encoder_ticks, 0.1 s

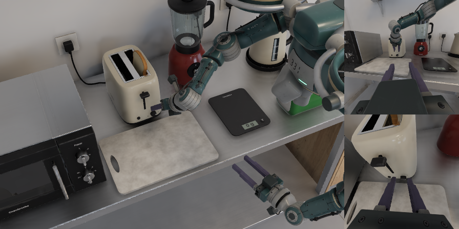R joints 68 18 -93 50 36 -86 -41, 474 -305 98, 23 -67 -70, -96 -4 -28, 32. L joints 49 42 -106 65 -153 -61 -151, 337 59 118, 24 -97 0, -97 -24 4, 40. Torso joints 710. Camera 828 695 1185, -26 -63 -73, -91 40 -3
2821,2250,991,2619,2456,1067,1581,32,2601,2522,837,2793,303,1354,327,40,710

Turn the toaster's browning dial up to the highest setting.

2821,2249,991,2615,2456,1070,1579,32,2601,2522,837,2793,303,1353,327,40,710
